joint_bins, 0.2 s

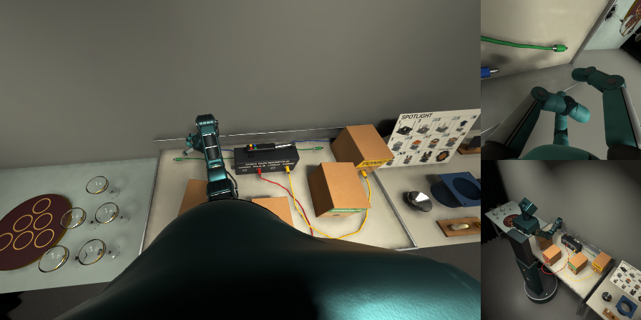R joints -3 31 81 6 -105 -68, 595 136 952, 28 69 -67, 15 66 74, 39, tips 0 30 106, 24 14 153, -23 13 153. Torso joints 732. Base. Camera 96 -14 1611, 50 -10 -86, -20 -98 0

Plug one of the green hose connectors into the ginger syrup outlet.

115 141 86 126 150 127 68 128 128 128 128 128 128 128 128 128 128 128 128 128
